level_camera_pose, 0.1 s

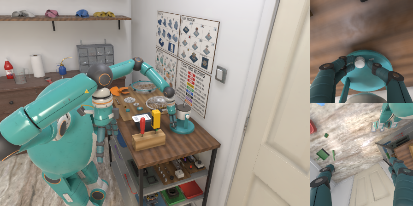R -142 441 577, 2 100 0, 8 0 100, 126, tips 0 -75 146, 12 74 147, -12 74 147. L 150 779 1262, 18 98 -1, -5 2 100, 27, tips 0 22 145, 12 -22 146, -12 -23 146. Base. Camera 821, 1 44 90, 100 -3 0
R464610394502600500508500600126t500500500i500500500m500500500 L538695566518598499495502600027t500500500i500500500m500500500 B500500500

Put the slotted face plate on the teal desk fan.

L537693565518598499495502600034t500505500i500497500m500497500
